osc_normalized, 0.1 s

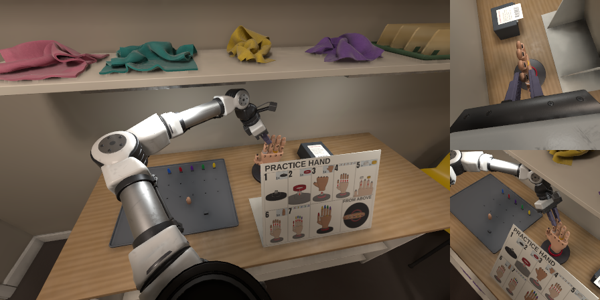R 738 -265 220, -2 -60 -80, -100 2 0, 17. Base. Camera 253 -13 630, 73 -12 -67, -16 -99 0

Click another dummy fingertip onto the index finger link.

[-0.001, -0.003, -0.013, 0.000, 0.000, 0.000, 1.00, 0.000, 0.000, 0.000]
